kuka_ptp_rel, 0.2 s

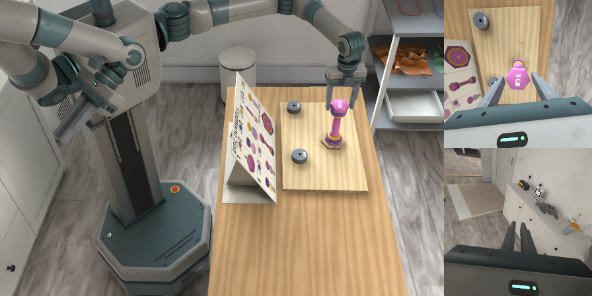R joints 155 22 -129 134 -55 111 -23, 360 -323 535, -3 -85 -52, -99 -6 16, 14. L joints 87 72 -89 89 89 -88 157, 565 573 205, -1 0 -100, 63 77 0, 75. Torso joints 774. Base. Camera 1234 -529 1290, -54 44 -72, 67 74 -5

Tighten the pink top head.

L: PTP_REL {A1 0.75, A2 -0.01, A3 -0.96, A4 -0.06, A5 0.27, A6 0.27, A7 0.28}
